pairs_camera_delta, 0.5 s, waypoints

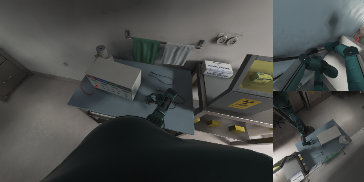R 106 83 881, -71 9 69, -60 -59 -54, 35, tips 0 30 106, 21 12 153, -20 12 152. Base. Camera 812, 0 -51 -86

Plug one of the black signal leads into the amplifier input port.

position x=+0 y=+5 z=+7 rotation rx=+0.0 ry=+0.2 rz=+0.0 grip=-1 thumb thumb_x=+0 thumb_y=+0 thumb_z=+0 index index_x=+0 index_y=+0 index_z=+0 middle middle_x=+0 middle_y=+0 middle_z=+0 | base forward=+0 left=+0 turn_left=+0.0
